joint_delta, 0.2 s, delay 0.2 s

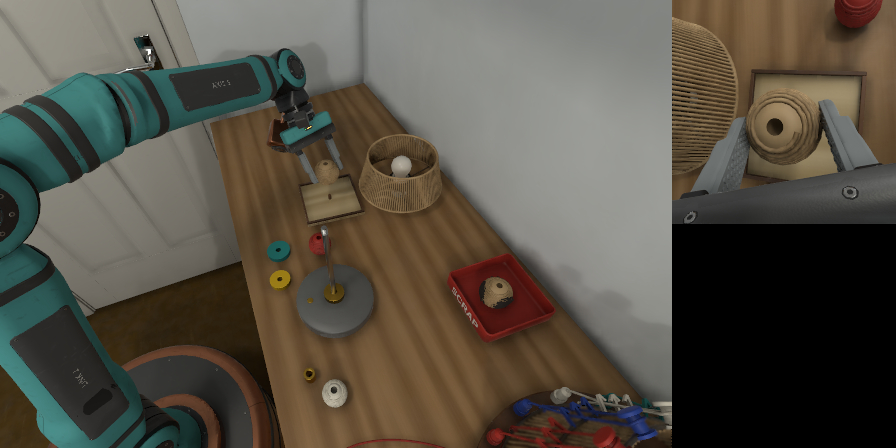R joints -53 8 100 -31 84 -51, 528 441 902, 30 -44 -84, -91 -39 -13, 56. Camera 518 -183 1441, 2 65 -76, 99 -12 -7

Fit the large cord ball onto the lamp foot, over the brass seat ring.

R535433492494548433494
